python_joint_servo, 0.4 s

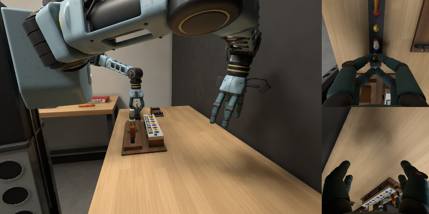R joints 108 54 -112 89 -72 82 7, 507 -278 151, -6 12 -99, -91 -41 0, 110, tips 19 -63 131, 19 63 131, -19 63 131, -19 -63 131. L joints 102 71 -120 126 -98 73 40, 374 268 54, 0 0 -100, 96 -27 0, 5, tips 19 11 132, 19 -11 132, -19 -6 131, -19 6 131. Torso joints 672. Base. Camera 105 -625 309, 42 87 -25, 90 -43 -1
right.servo_j([1.878, 0.945, -1.958, 1.554, -1.251, 1.423, 0.122])
right.gripper.move(0.110)
right.move_thumb(0.019, -0.063, 0.131)
right.move_index(0.019, 0.063, 0.131)
right.move_middle(-0.019, 0.063, 0.131)
right.move_ring(-0.019, -0.063, 0.131)
left.servo_j([1.782, 1.244, -2.098, 2.201, -1.717, 1.266, 0.690])
left.gripper.move(0.005)
left.move_thumb(0.019, 0.011, 0.132)
left.move_index(0.019, -0.011, 0.132)
left.move_middle(-0.019, -0.006, 0.131)
left.move_ring(-0.019, 0.006, 0.131)
torso.move(0.672)
base.move(0.000, 0.000, 0.000)

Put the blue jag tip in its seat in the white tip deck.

right.servo_j([1.878, 0.946, -1.958, 1.555, -1.252, 1.423, 0.123])
right.move_thumb(0.019, -0.062, 0.131)
right.move_ring(-0.019, -0.064, 0.131)
left.servo_j([1.804, 1.257, -2.082, 2.212, -1.693, 1.295, 0.683])
left.gripper.move(0.000)
left.move_thumb(0.019, 0.000, 0.127)
left.move_index(0.019, 0.006, 0.124)
left.move_middle(-0.019, 0.005, 0.125)
left.move_ring(-0.019, -0.005, 0.125)
